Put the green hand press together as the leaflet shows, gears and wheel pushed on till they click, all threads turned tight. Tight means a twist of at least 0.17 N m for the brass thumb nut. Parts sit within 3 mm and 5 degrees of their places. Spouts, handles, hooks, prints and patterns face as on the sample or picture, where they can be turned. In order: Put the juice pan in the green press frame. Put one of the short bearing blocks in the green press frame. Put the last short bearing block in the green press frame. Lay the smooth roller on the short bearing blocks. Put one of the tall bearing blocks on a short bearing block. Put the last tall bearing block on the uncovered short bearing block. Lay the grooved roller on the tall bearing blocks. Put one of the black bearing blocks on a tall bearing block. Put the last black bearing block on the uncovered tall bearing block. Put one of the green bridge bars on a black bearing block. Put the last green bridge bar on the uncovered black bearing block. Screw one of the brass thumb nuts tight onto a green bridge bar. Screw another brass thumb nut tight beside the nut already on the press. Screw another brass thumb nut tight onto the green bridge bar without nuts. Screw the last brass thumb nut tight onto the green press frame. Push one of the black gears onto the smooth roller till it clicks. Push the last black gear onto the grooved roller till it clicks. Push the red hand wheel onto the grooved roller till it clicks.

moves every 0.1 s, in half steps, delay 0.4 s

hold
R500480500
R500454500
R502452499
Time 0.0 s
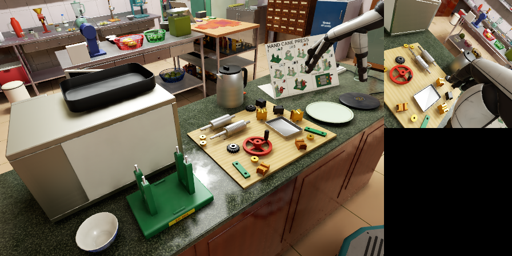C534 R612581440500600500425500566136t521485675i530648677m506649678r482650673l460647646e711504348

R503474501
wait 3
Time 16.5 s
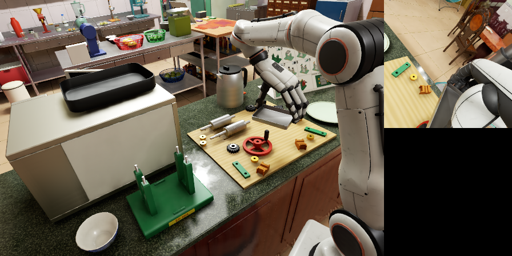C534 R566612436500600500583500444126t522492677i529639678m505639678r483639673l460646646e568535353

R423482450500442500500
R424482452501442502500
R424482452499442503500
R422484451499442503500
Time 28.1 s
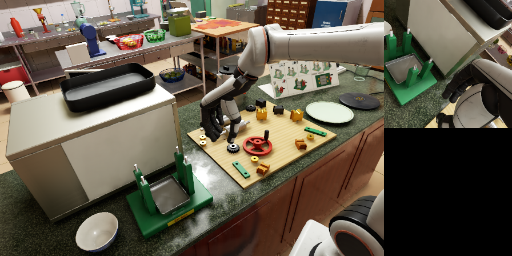C534 R516609397509599486418515555035t522539676i530595678m506596678r482599673l461602655e588530302

R613540547504476502500
R612540548505476504500
R614540548508476504500
R614540548508476504500
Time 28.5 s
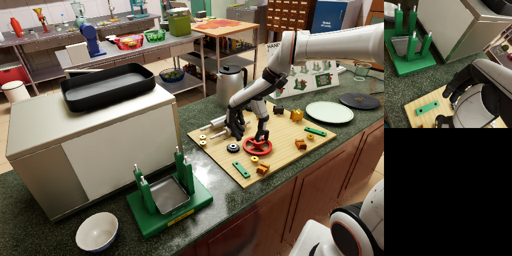C534 R538616407510599487410514541041t521535677i530597678m506597678r482599673l461602655e581528307

R613540547508476504500
R612540545507476503500
R602540540507478503500
R584538535504482502500
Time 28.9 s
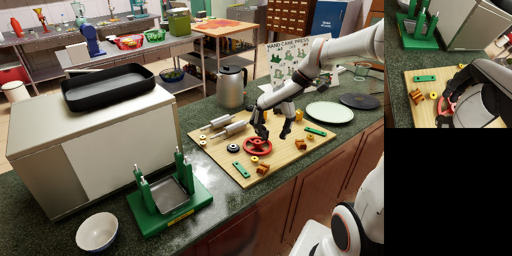C534 R562625417506600493404508525041t521535677i530597678m506597678r482599673l461602655e580528321

R553532522503488501500
R525524512
R507514503
hold
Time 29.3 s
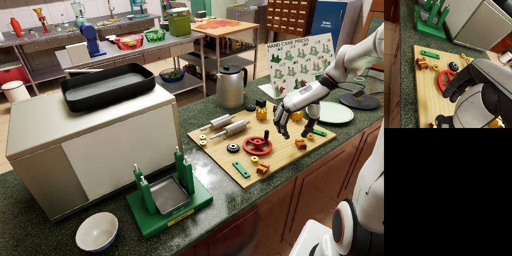C534 R585633427501600500400501509041t521535677i530597678m506597678r482599673l461602655e587530339

R499498498
hold
hold
hold
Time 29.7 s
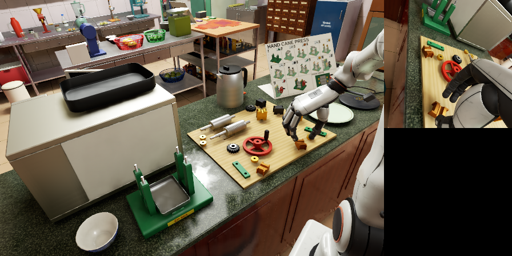C534 R593639431499600501400499504041t521535677i530597678m506597678r482599673l461602655e591533347

hold
R497500499
hold
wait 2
R499506498500498500500
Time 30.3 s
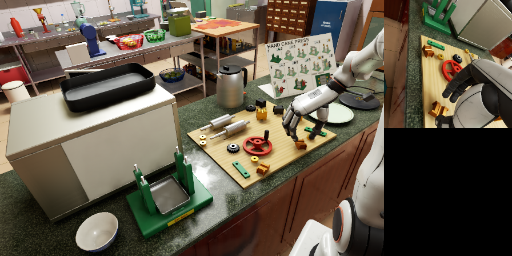C534 R593639430500600501400500504041t521535677i530597678m506597678r482599673l461602655e591533347

R498516497500496500500
R499530498
R499536498
R499530498
R499518498500500500500
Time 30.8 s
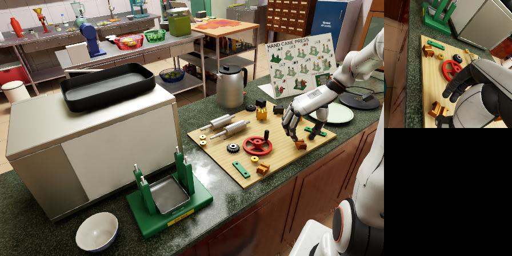C534 R593639431500600501400500503041t521535677i530597678m506597678r482599673l461602655e591533347

hold
R499500498
hold
hold
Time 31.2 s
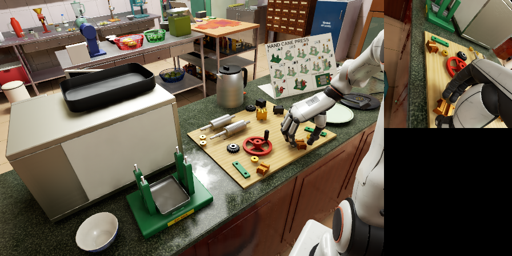C534 R593646430500600500400500502041t521535677i530597678m506597678r482599673l461602655e592534350

Rt500503500i500497500m500498500r500497500l500497500
Rt500506500i500495500m500496500r500495500l500495500
Ri500495500m500496500r500495500l500495500
Rt500505500i500495500m500496500r500495500l500495500
Rt500504500i500495500m500496500r500495500l500495500
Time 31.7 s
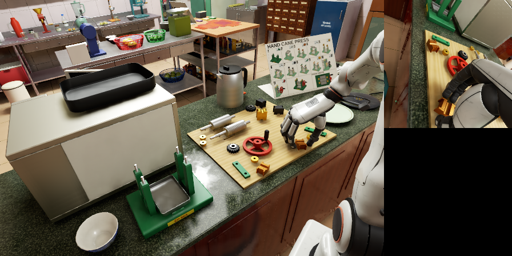C534 R593647430500600501400500502040t521535677i530597678m506597678r482599673l461601655e592534350

Rt500504500i500495500m500496500r500495500l500495500
Rt500499500i500499500m500496501r500495500l500495500
Rt500502499i500498499m500501500r500495500l500495500
Rt501508498i500495499m500500499
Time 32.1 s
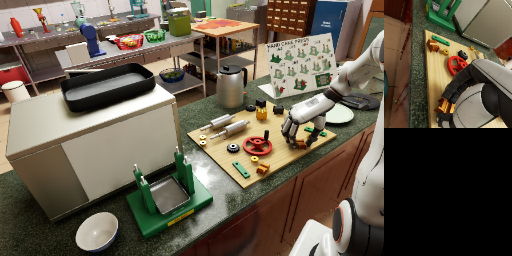C534 R593647430500600501400500502028t522542677i529590678m506592678r482592673l461595655e592534350

Rt501515496i500492498m500498498
Rt501518495i500490497m500496498
Rm500496499
Rt502516496
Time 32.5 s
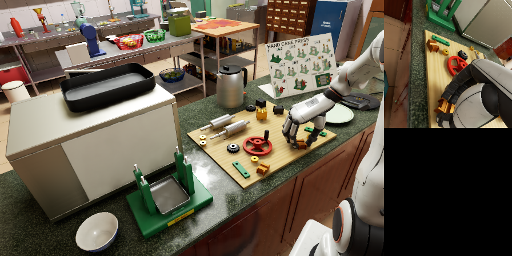C534 R593647430500600501400500502027t521542677i530589678m506590678r482585673l461588655e592534350

hold
hold
R499482498
R493464497
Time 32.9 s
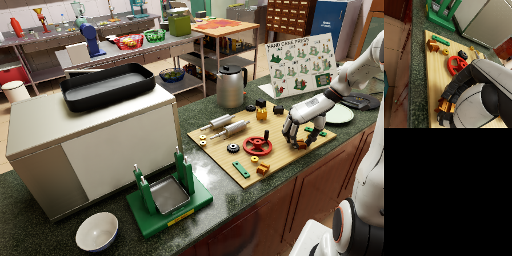C534 R593647430500600501400500502024t521544676i530589678m506590678r482584673l461587655e592534350

R464450486500494500500
R429444470500490500500
R406446460499486498500
R398454455500486500500
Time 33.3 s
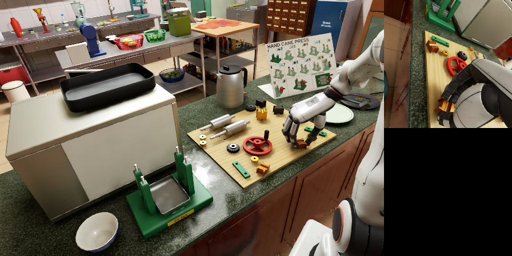C534 R593645430501600501400500502024t521544676i530589678m506590678r482584673l461587655e592534350

R395460455498484501500
R395460455498484501500
R396462457499486503500
R392460454499486503500
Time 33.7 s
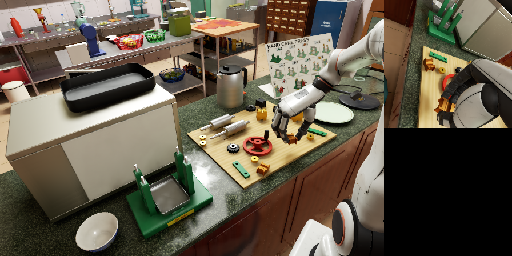C534 R577634424501600501400502494024t521544676i530589678m506590678r482584673l461587655e586531340

R395462455498484504500
R395460455498484504500
R396460457498486504500
R396460457498486504500
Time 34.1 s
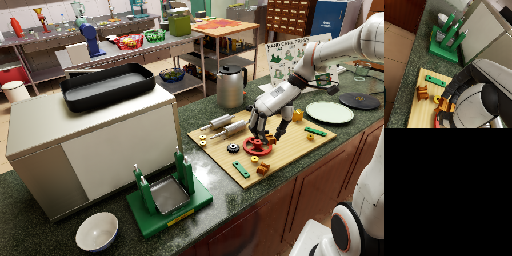C534 R552625414502600501402502481024t521544676i530589678m506590678r482584673l461587655e579528326

R393460456499484503500
R393460456499484503500
R396460457498486504500
R396460457498486504500
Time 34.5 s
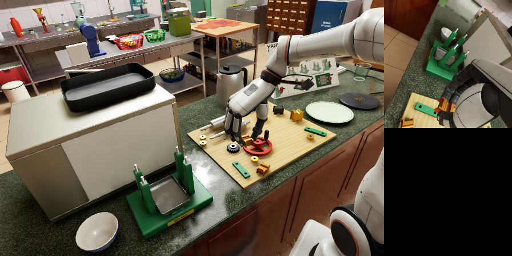C534 R529617404502600500405502470024t521544676i530589678m506590678r482584673l461587655e579528321

R396460457499484506500t503515496i499489497m500495498
R396462457499484506500
R404468461499488503500
R417476466499490503500
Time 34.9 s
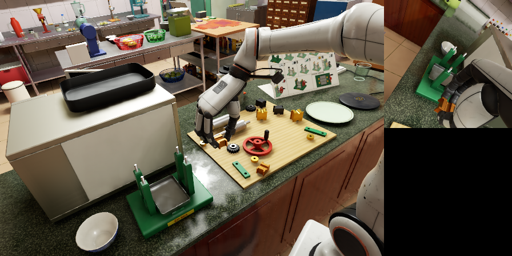C534 R506609395502600500409502459024t521544676i530589678m506590678r482584673l461587655e578528322

R447490478498492504500
R471502488
R488506496501498504500
hold
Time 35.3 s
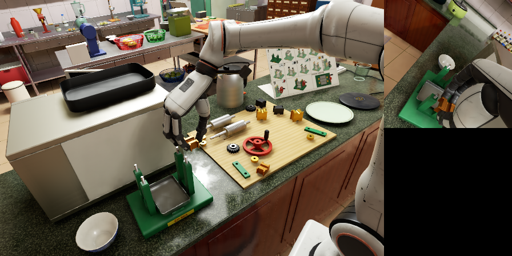C534 R487602387502600500413502451024t522544676i530589678m506590678r482584673l461587655e575528325

hold
hold
hold
hold
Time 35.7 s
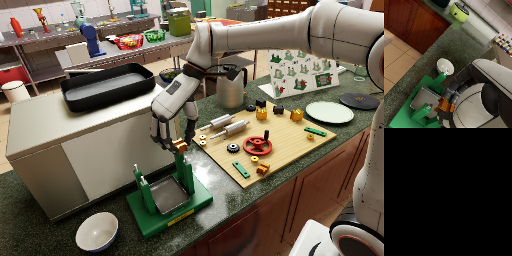C534 R481603385501600500415501448024t522544676i530589678m506590678r482584673l461587655e572528327

R503496501
hold
hold
hold
R504508499
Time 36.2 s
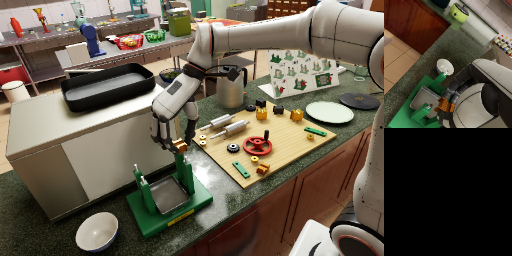C534 R481603385500600500415500448024t522544676i530589678m506590678r482584673l461587655e572528327

R504518499499502503500
R504530499
R504540499
R503552501t501515496
R503564501
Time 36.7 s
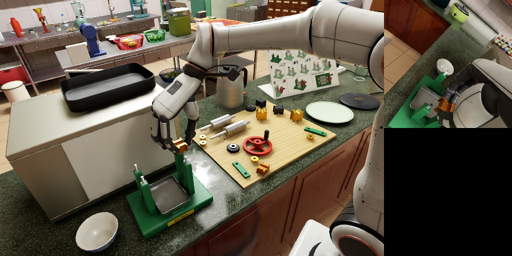C534 R482603385500600500415500448024t522544676i530589678m506590678r482584673l461587655e572528327

R502572499
R503576498r500498499
R504578499
R503570501
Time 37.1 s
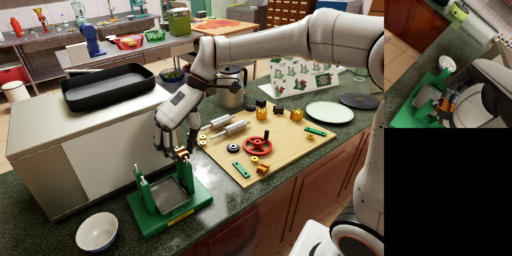C534 R482614385499600500414499449024t522544676i530589678m506590678r482584673l461587655e571529328

R503552501
R504532499
R504518499
R503510501
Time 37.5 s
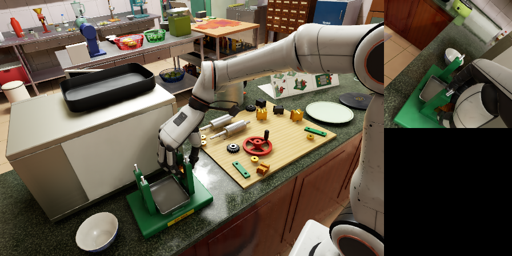C534 R482629385499600500414499448024t522544676i530589678m506590678r482585672l461587655e569529331

hold
hold
hold
R503498501t501511497i499491497m500496498r500499500
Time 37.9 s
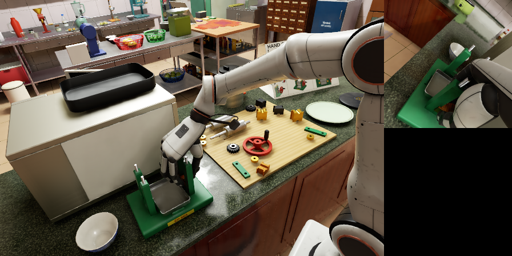C534 R482638385499600500414499448024t522544676i530589678m506590678r482585672l461587655e567530334

Rt500504499i500497499m500499499
Rt500499500i500501500m500501500r500501500
R502498499t500499500i500501500m500502500r500501500l500502500
Rt500498500i500502500m500502500r500502500l500503500
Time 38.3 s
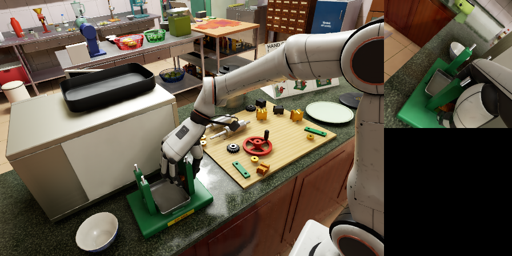C534 R482638385499600500414499448024t522544676i530589678m506590678r482585672l461587655e567530334

Rt500498500i500502500m500502500r500502500l500503500
Rt500495500i500506500m500505500r500507500l500507500
Rt500494500i500506500r500510500l500511500
Rt500496500
hold
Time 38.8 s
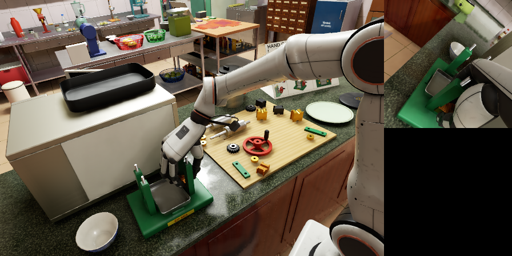C534 R482638385499600500414499449030t521541677i530592679m505593677r482587673l461590655e567530334

Ri500500499
hold
hold
hold
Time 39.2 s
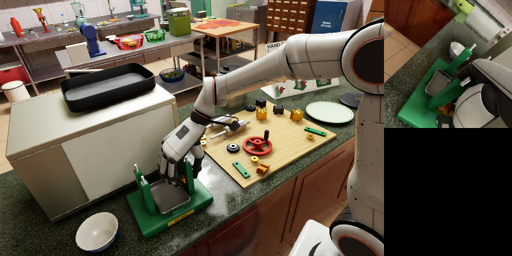C534 R482638385499600500414499449040t521536677i530598679m505597677r482597673l461600655e567530334

R502482499m500501500r500501500
R500458500
R501422502
R503396501
R503376501
R503376501499502498500
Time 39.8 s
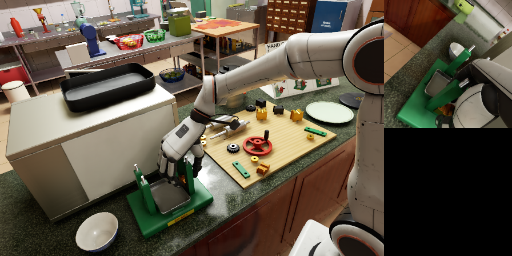C534 R482634385499600500414499449041t521536677i530597678m505598677r482598673l461601655e568529333

R509400503499518498500
R519434507499536496500t500499500
R527466508500550493500
R531492506502554492500
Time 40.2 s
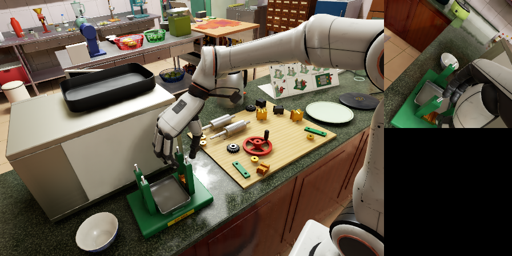C534 R482613385498600500414499449041t521536677i530597678m505598678r482598673l461601655e572528328

R531504506503556491500
R531508506504558492500
R529512507503556493500
R527512508503552493500
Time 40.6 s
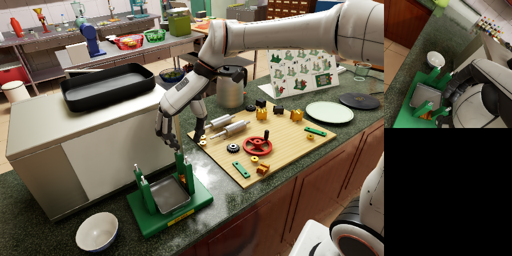C534 R487601386502600500403502475041t521535677i530598678m505598678r482598673l461601655e578528320

R527514508504550492500
R527514508504550492500
R526514509504548492500
R524514508503546493500
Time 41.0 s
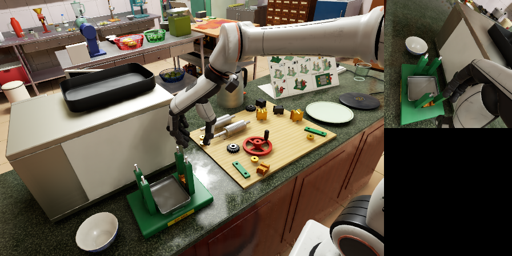C534 R493603388508600499402508517041t521535677i530598678m505598678r482598673l461601655e586528310

R524514508503546493500
R526514507504546492500
R527514508504548492500
R527516508504552492500
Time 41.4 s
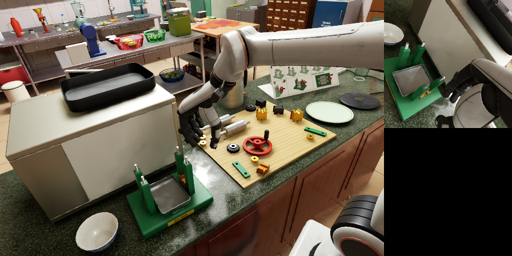C534 R499606390512599496416512552041t521535677i530598678m505598678r482598673l461601655e592530305

R528518510502554492500
R530520509503556491500
R533520509503556491500
R533520509504556492500
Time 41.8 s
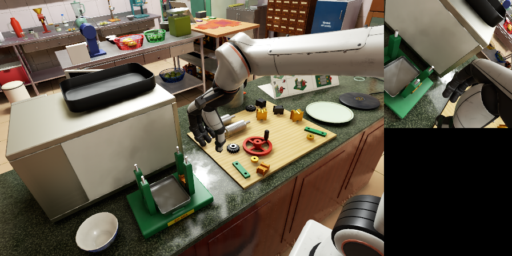C534 R505610391514599492445514582041t521535677i530598678m505598678r482598673l461601655e596530304

R533520509504556492500
R533520509502558492500
R533518509502558492500
R533520509504556492500
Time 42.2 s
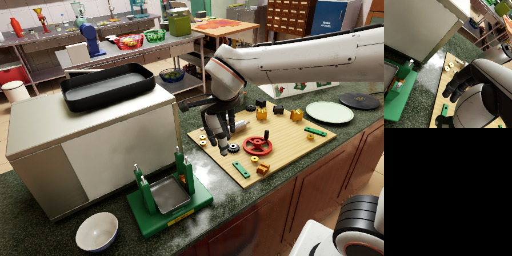C534 R511613393514598488480514597041t521535677i530598678m505598678r482598673l461601655e595530306

R533520509504558492500
R532520508503558493500
R534520508503558493500
R534518508506558494500
